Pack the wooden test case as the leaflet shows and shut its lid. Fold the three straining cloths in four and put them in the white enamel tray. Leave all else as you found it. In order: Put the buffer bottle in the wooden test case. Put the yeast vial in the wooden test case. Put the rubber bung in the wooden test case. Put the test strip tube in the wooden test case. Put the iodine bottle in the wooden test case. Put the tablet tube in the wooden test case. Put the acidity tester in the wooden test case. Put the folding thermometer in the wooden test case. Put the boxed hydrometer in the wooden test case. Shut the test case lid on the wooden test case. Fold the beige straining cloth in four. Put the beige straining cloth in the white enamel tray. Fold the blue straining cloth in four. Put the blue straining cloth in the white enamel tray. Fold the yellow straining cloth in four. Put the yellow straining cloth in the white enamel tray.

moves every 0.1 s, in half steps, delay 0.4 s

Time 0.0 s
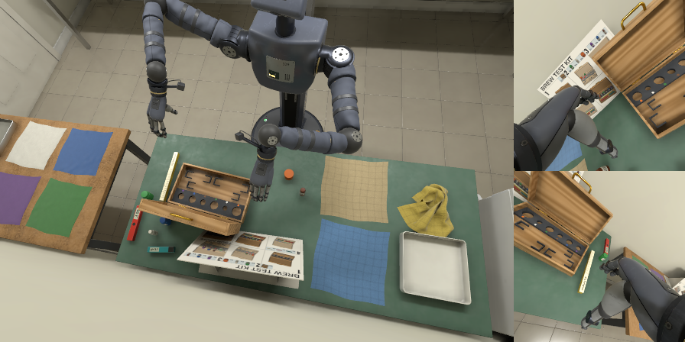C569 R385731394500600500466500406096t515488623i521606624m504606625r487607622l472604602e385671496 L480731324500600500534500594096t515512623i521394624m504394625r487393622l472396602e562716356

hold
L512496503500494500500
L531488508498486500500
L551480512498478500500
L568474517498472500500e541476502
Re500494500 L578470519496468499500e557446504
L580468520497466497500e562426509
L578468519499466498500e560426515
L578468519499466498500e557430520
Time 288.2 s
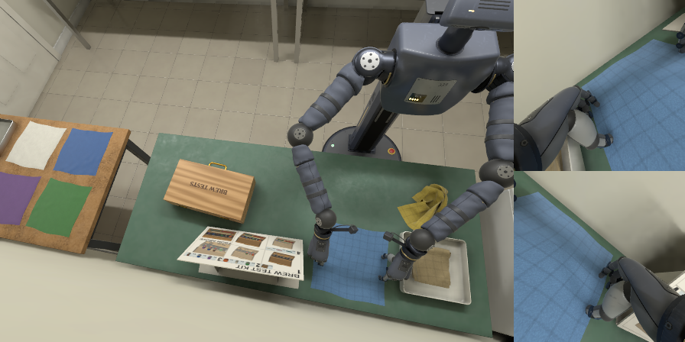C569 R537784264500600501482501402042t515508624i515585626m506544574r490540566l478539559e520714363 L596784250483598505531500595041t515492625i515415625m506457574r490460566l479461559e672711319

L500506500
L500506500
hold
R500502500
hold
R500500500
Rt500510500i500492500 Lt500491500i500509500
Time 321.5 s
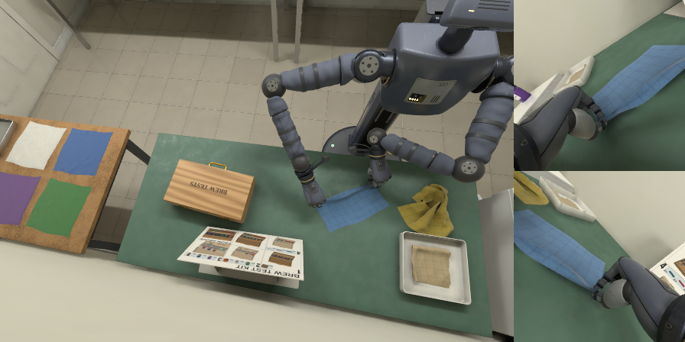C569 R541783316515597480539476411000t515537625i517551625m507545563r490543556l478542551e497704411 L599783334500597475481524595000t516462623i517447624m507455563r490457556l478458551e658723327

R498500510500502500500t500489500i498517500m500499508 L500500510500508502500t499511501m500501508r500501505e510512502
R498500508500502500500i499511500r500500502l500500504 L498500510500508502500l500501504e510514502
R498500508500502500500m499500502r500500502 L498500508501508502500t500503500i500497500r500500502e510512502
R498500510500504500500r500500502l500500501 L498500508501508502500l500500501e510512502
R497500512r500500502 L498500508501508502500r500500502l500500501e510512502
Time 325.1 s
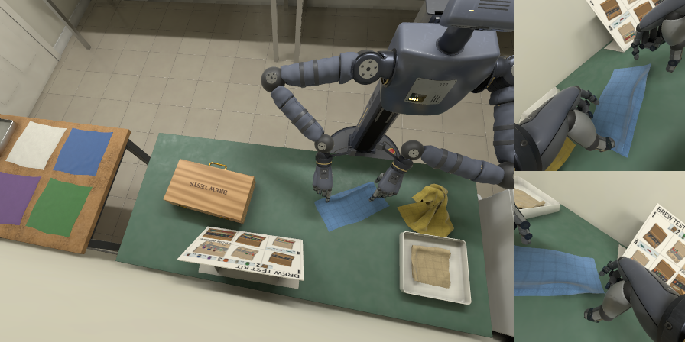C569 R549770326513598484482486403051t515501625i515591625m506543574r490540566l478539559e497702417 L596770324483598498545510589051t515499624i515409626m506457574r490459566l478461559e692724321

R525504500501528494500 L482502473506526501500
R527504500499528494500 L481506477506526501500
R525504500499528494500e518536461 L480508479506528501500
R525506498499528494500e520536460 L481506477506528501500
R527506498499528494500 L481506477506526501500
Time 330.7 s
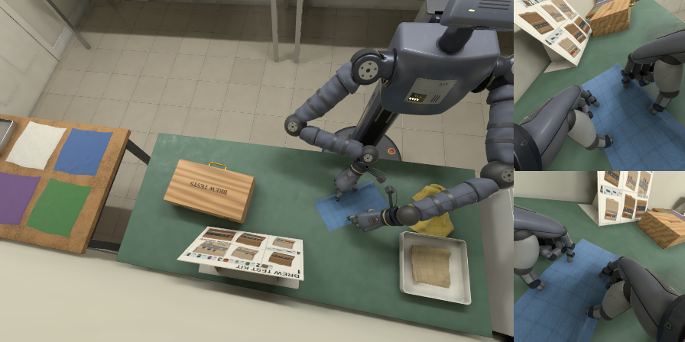C569 R570784324513595473410500456042t515508625i515586625m506543574r490540566l478539560e518740389 L580785302492596528596499528042t515492624i514415625m506457574r490460566l479461560e680721320

Rt500511500i500488500 Lt500498500i500502500
R500508498t499501500i500497500 Lt500493500i500506500m500500498r500500498l500500498
R500508498t499505500i500496500m500500499r500500499l501500499 Lt500490499i501508499m500500497r500500497
Rt500509499i501492499m501500497r500500497l501500497 L502510500m500500497l501500497
R500506500 Lt499491499i500508499m500500497r500500497
Rt500509499i501492499m500500497r500500497l501500497 L500508500t499492500i500506500m500500497r500500497l501499498
R498506500t499508499i500494499m500500497r500500497 Lt499493500i500505500m500500497r500500497l500500498
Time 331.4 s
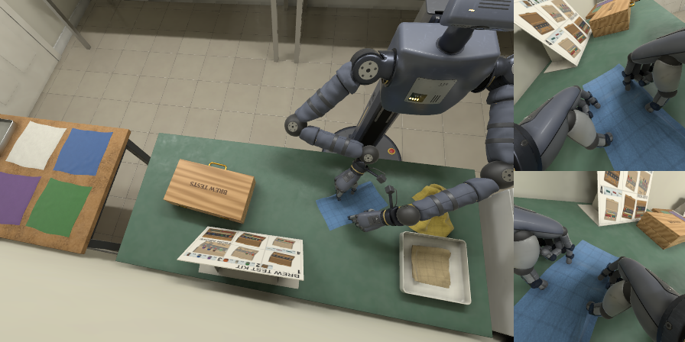C569 R570784324513595473410500456032t516514625i515578626m506543574r490540566l478539560e518740389 L580785302492596528596500528036t516489624i515420625m506456574r490460566l479461559e680721320

Ri500494499m500500497r500500497l500500498 Lt499494500i500505500m500500497r500500497l500500498
Ri500497500m500500497r500500497l500500498 Lt499495500m500500497l500500498
Rt499501500m500500497 Lm500500497r500499498l500499498
Ri499501501m500501498r500501499l500501499 Lt498499500m500499499
Rm500501500l500501500 Lm500500501r499499500l500500501
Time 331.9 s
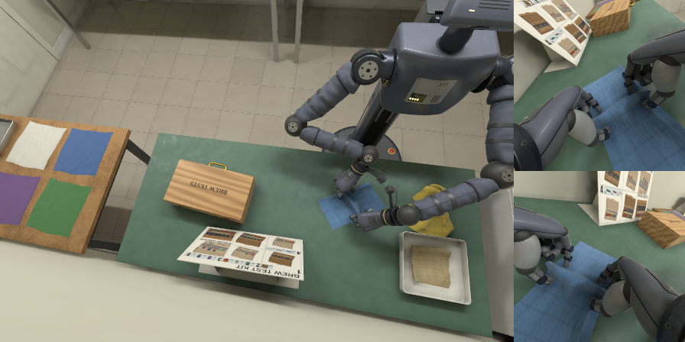C569 R571785324513595473410500456018t516524624i516569624m506543570r490540562l479539556e518740389 L580785302492596528596500528019t517477624i516431624m506456569r490460561l479460555e680721321

Rt499504500i500497500m500500501r500501501 Lt498496500i500503500m500500502r499499501
Rt500506499i501495499m500500499r499501499l500501500 Lt498494499i500505499m500499500r500499500l500499500
Rt500506499i501495499m500500498l500501498 Li500505499m500499498r500499498l500499498
Rt500505499i500495499m500500497r500501497 Lt498495499i500504499
Rm500501498 Lt499497500i500503500m500500498r500499498l500500498
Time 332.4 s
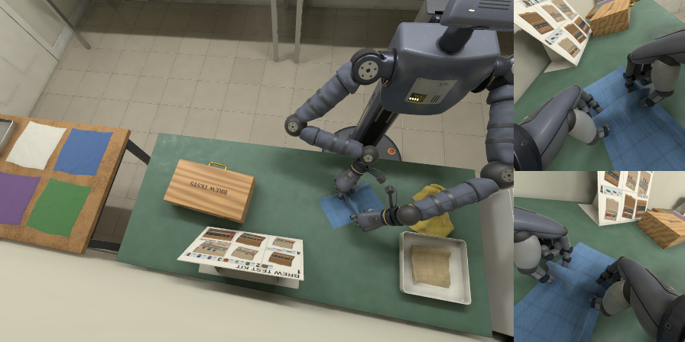C569 R570785324513595473410500456014t516526623i516566625m506544567r490541560l479540554e518740389 L580785302492596528596500528014t517474623i516434624m506456566r490459559l479460554e680721321

Rm500501498r500501498l500500499 Lm500500498
Rt499502500i500498500 Lt499498500i500503500
R500504500t499503500i500497500 Lt499496499i500504499
Rt499504500i500497500r500501499 Lt499495499i501505499l500499500
R500506500t500504499i501496499 L500508500
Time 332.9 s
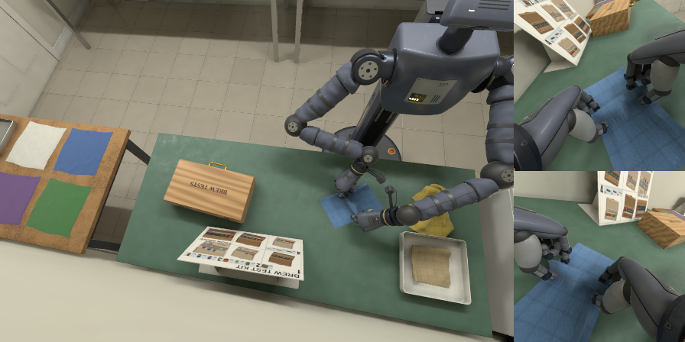C569 R570785324513596473410500456004t516534622i516559623m507545563r490542557l478541552e518740389 L580785302492596528596500528004t517466623i516440624m506455563r490457557l478459551e680722321

Rt500504499i501496499
Lt499498500i500502500
L500508500t499498500i500502500
Ri500497500 Lt499497500i500503499
Rt500503500
Ri500497499 L500508500t499496499i500504499
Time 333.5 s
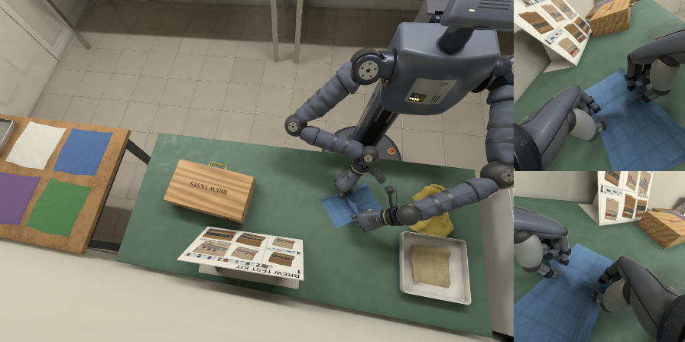C569 R571785324513595473410500456000t516538622i517556623m507545563r490543556l478541551e518740389 L580785302492596528596500528000t517462622i517445623m506455563r490457556l478458551e680722321

Rt499504500i500497499
Rt499505499i500496499
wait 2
R498492500500498500500i501495499 L500494500
R498476500t500505499 L500478500
R499456498500496500500t500504499i501497499 L500456498500498500500i501504499
R500440500t499502500i500499500m500500501r500500501 L502442499
